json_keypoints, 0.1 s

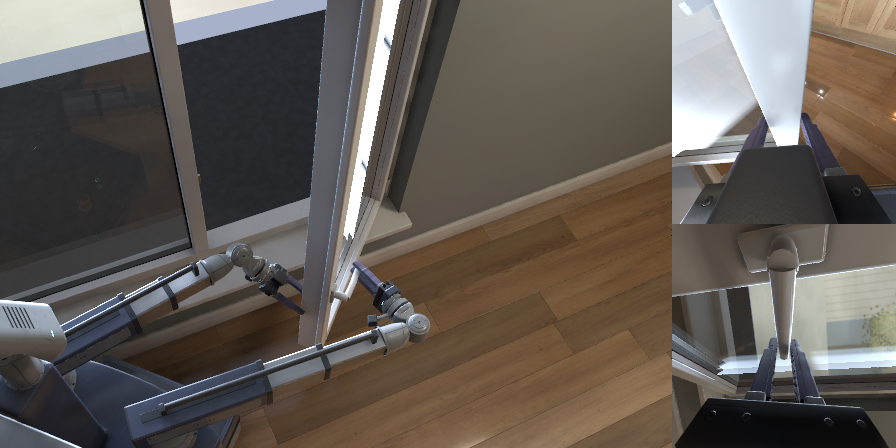R 614 -461 754, 49 87 -8, 22 -4 97, 18. L 518 -348 634, -1 -81 -58, -100 1 0, 47. Camera -274 -589 2334, 53 12 -84, 34 -94 8
{"right": {"points": [555.0, -564.5, 763.3, 610.1, -459.8, 735.4, 618.6, -461.3, 772.6]}, "left": {"points": [519.2, -250.5, 704.1, 485.0, -347.9, 634.4, 551.7, -348.4, 634.3]}}

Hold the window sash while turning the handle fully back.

{"right": {"points": [548.7, -563.4, 751.8, 603.6, -460.7, 721.1, 612.5, -462.0, 739.3]}, "left": {"points": [519.8, -250.5, 704.0, 490.8, -348.1, 634.4, 547.6, -348.4, 634.3]}}
